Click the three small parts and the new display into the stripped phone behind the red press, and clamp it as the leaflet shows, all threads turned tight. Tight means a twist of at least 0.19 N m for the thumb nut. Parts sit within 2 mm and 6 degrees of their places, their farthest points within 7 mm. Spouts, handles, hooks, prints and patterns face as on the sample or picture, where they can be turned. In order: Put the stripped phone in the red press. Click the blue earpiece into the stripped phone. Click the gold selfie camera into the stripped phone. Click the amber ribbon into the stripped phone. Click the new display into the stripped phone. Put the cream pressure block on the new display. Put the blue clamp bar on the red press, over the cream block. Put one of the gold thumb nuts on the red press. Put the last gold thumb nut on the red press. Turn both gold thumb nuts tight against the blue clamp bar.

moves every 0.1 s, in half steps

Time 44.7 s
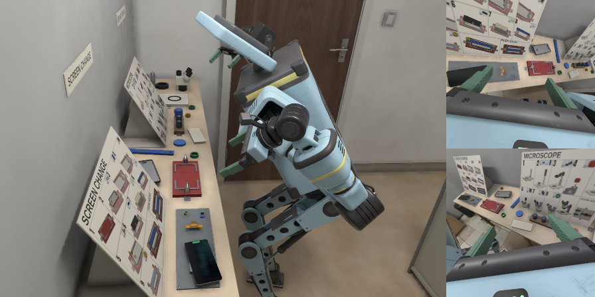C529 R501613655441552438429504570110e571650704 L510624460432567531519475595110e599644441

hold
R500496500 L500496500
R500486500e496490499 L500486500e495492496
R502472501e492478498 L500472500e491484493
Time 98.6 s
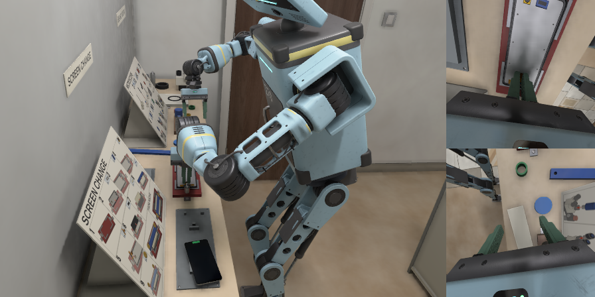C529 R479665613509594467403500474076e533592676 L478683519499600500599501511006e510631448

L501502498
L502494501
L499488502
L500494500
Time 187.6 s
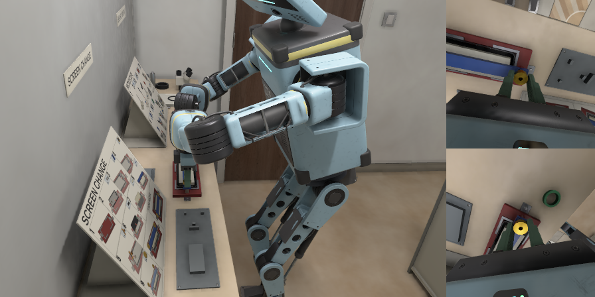C529 R474679556500600501573499568028e498633627 L479677507499600500501500400027e498596436

R502500501500542500500 L502500501500542500500
hold
R500500500
R500500500498474499500 L498500499500474500500
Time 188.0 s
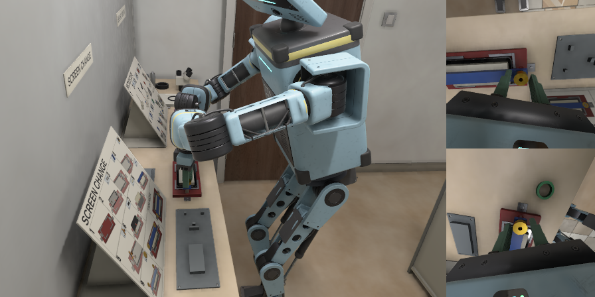C529 R475679556500600502585499553038e500634627 L480677507499600500483500402037e498596436

R500500500500430500500 L498500499500430500500
R500500500500400500500 L500500500500400500500
R499500497500390500500 L500500500500390500500
R501500498500390500500 L500500500500390500500
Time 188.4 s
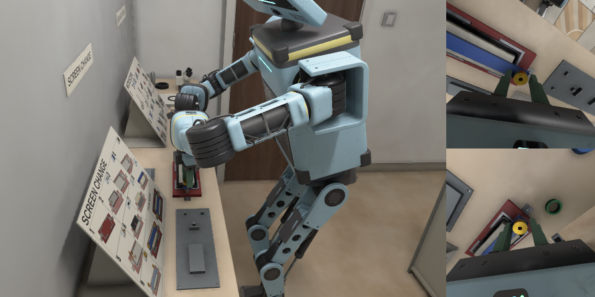C529 R474679556500600501534499594038e496629629 L479677507499600500546500411037e499600435

R500498500500390500500 L498500499499390502500
R500498500500390500500 L500500500500388500500e508520498
R500500500500390500500 L500500500500390500500
R500500500500388500500 L500500500500390500500
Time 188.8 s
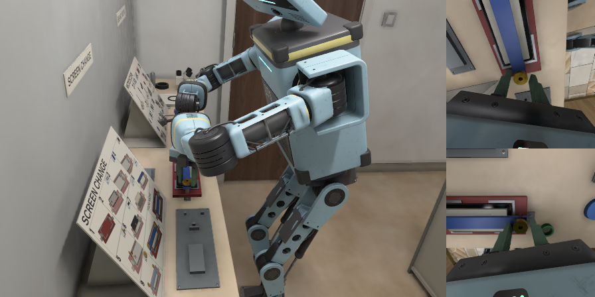C529 R474679556500600501454499589038e492623630 L479676507499600499597501475037e501605435

R500500500500390500500 L500502500500390500500
R501500498500390500500 L500500500499388502500
R501500498502390501500 L500500500499390502500
R501500498503390499500e480468498 L500500500500390500500
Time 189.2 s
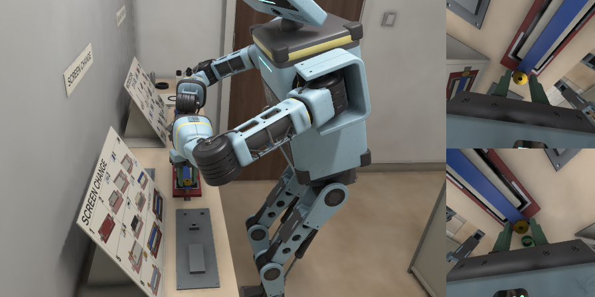C529 R474679556500600501403499526038e488617631 L479676507499600499584501554037e504611435

R501500498501388498500 L501502498500388500500
R500500500500388500500 L500500500499390502500
R500500500500390500500 L500500500499392502500e511522502
R500500500500390500500 L500500500500390500500
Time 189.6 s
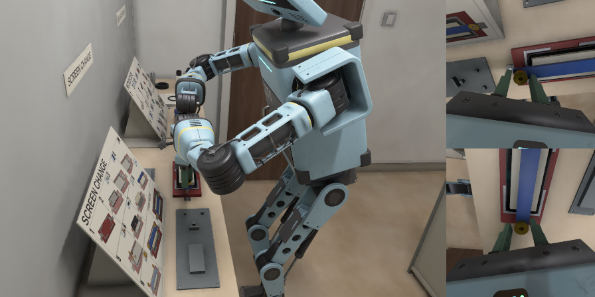C529 R475679556500600501411500454038e485611630 L479677507500600499526501597037e507617435

R500500500501390498500 L500500500500390500500
R500500500501390498500 L500500500500390500500
R501500498500390500500 L500500500499388502500
R501500498500390500500 L500502500499390502500
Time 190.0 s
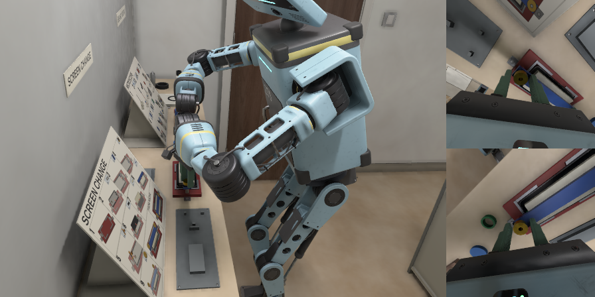C529 R474679556500600501484501401038e482606630 L479677507500600499437501578037e510623436

R501498498500388500500e486472492 L499500502501390503500
R500500500500414500500 L500500500500414500500
R500500500500458500500 L500500500500458500500
hold
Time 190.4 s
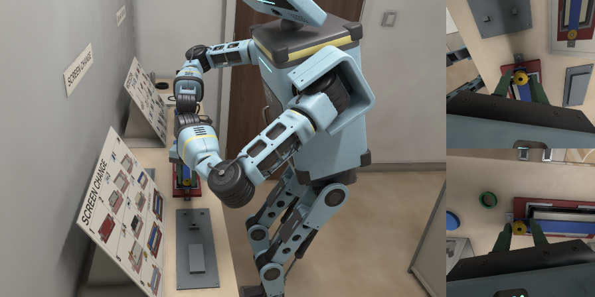C529 R475679556500600501543500410038e481602629 L479677507500600500404500529037e514629438

hold
hold
R500500500500502500483 L500500500500502500483
hold
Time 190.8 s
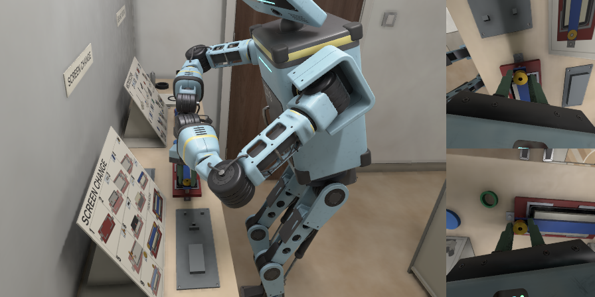C529 R474679556500600501542501409030e481602629 L479677507499600500404500529033e513629438

hold
L500500500
R502500497500524500500 L500500500500524500500
R502500497500568500492 L500500500500568500492
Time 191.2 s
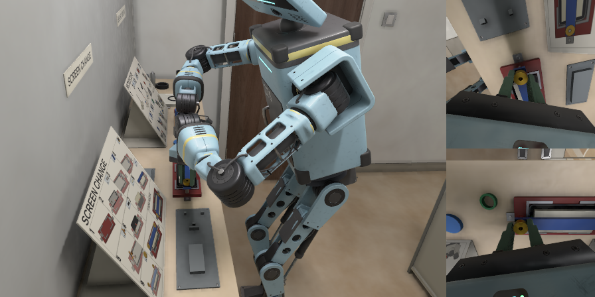C529 R474679556500600501529501404027e481602629 L479677507500600499409500543027e513628438

R502500497498600499500 L500500500500600500500
R502500497498610499500 L500500500500608500500e478462490
R501500498497610501500 L500500500500610500500
R501500498497612501500 L500500500498610499500
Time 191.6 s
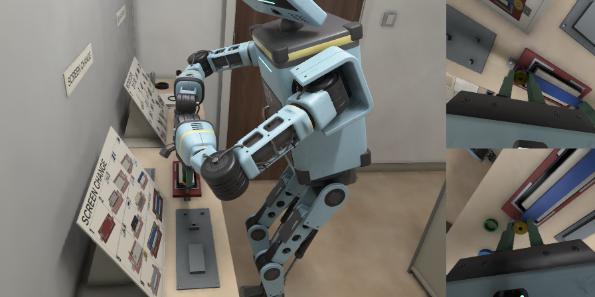C529 R474679556500600501450501413027e483607630 L479677507499600499469500595027e509621435

R501500498498612499500 L500500500498610499500
R501500498498612499500 L500500500498610499500
R500498500499610502500 L500500500498610499500
R502498501499608502500e511520504 L500500500498610499500
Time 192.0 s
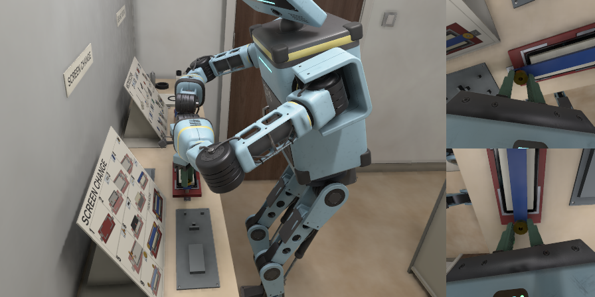C529 R474679556500600501402501479027e486613630 L479677507499600500550501587027e506615434

R502498501499610502500 L500500500498610499500
R502498501499610502500 L500500500498610499500
R502498501499612502500 L500500500500612500500e486468501
R502498501499610502500 L500500500500610500500
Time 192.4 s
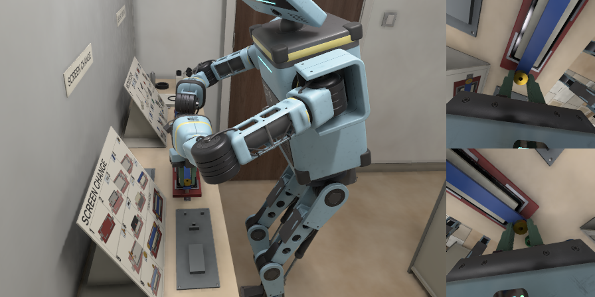C529 R474679556500600501419499558027e489618630 L479677507499600500598501521027e503608434

R502498501500612500500 L500500500500610500500
R503498502500610500500 L500500500500610500500
R503498502500610500500 L502498501500610500500
R503498502498610499500 L502498501500610500500
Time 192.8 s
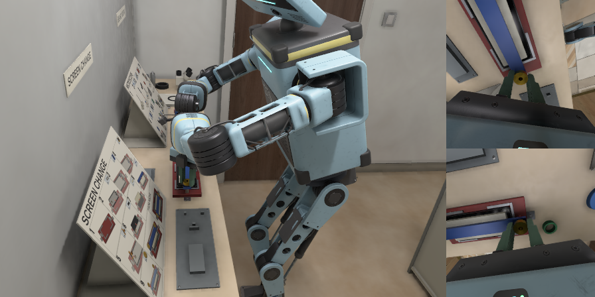C529 R474679556500600501489499599027e493625630 L479677507499600500582501443027e501603435

R503498502498610499500e518524497 L502498501500612500500
R502498501500612500500 L502498501500612500500
R500500500500468500500 L502500501500468500500
hold
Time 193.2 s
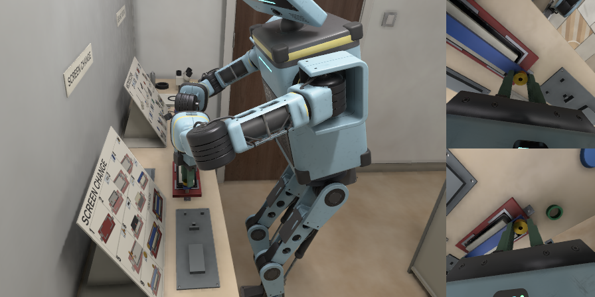C529 R474679556500600501518499598027e495628629 L480677507499600500562500422027e500600435

hold
hold
hold
R499500502500510500500 L499500497500510500500
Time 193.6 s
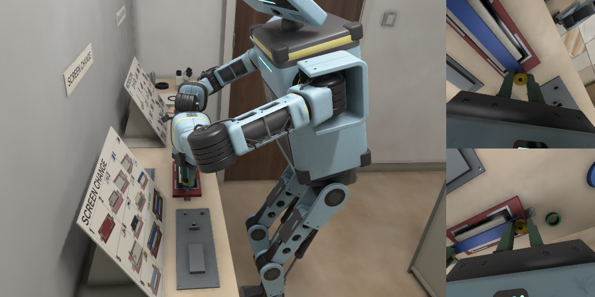C529 R474679556500600501506499600027e494626630 L480677507499600500571501429027e500602435

R499500502500522500500 L499500497500522500500
R499500502500528500500 L498500499500530500500
R499500502500528500500 L500500500500530500500
R499500502500518500500 L500500500500520500500
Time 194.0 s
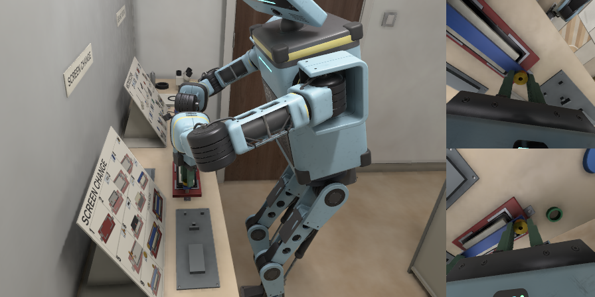C529 R474679556500600501522499598027e495628629 L479677507499600500559501419027e500601435

hold
hold
R499500502500504500519 L500500500500504500519
hold
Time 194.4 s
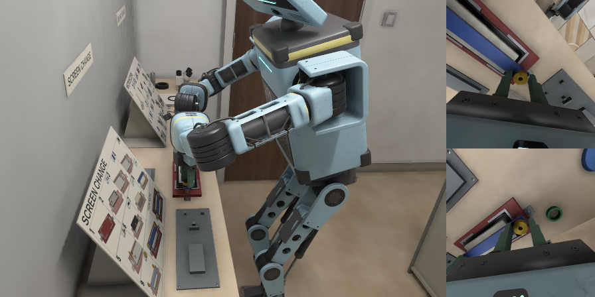C529 R474679556500600501525499597041e495628629 L479677507499600500556500417041e500601435

hold
hold
R501496498 L500496500
R502472501 L503474499
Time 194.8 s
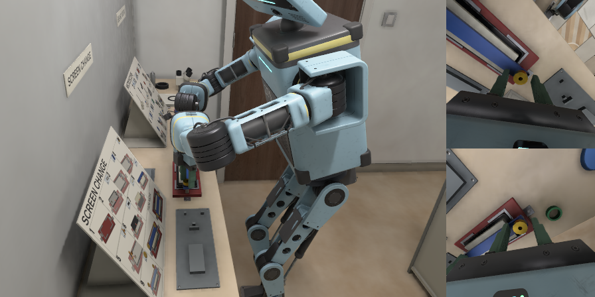C529 R474679556500600501526499597046e495628629 L479676507500600500556500417046e500601435

R506448510501498503500 L507448492499498502500
R516438537500488504500 L524436470502488508500
R528440564500476504534 L543438446505478512534
R534440577499472506500 L552440438505472515500
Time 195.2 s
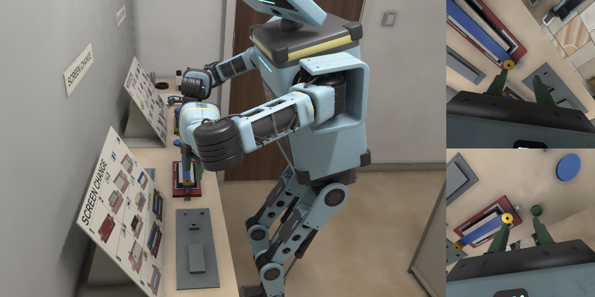C529 R477667563498600500517500599050e495622638 L484664501494600502562505422053e504594425

R533448575499472506500 L551446439506474513500
R526460559500478504500 L540460451504480509500e545474443
R517472542501486503500 L526472467503486506500
R509488521502492501500 L513486482501492503500
